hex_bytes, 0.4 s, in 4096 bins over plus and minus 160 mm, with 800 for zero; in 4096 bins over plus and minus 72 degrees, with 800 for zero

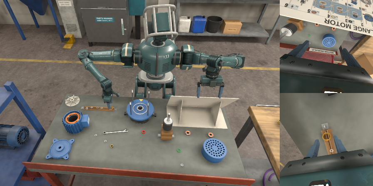R -244 1029 941, 0 100 0, -9 0 -100, 48. L 391 753 751, 3 96 -27, 100 -6 -8, 110. Base. Camera 1839, -1 69 72, 100 1 0

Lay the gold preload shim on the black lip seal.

801807942800800800903800800800800800800000800800800
